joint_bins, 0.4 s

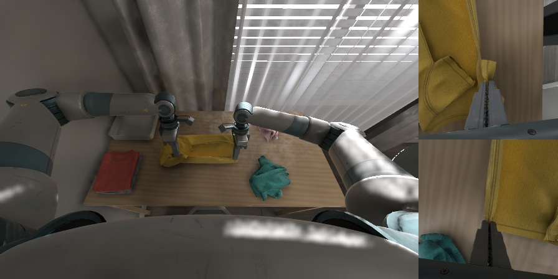R joints 55 34 -78 109 76 -96 -18, 441 -136 808, -28 0 -96, 96 3 -28, 3. L joints 75 38 -96 119 -94 85 -7, 428 154 873, -25 0 -97, -97 -4 25, 4. Torso joints 759. Base. Head 0 57. Camera 125 0 1470, 54 0 -84, 0 -100 0

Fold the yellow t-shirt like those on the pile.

131 120 130 102 145 121 114 4 128 119 132 89 148 135 59 6 128 128 128 128 128 128
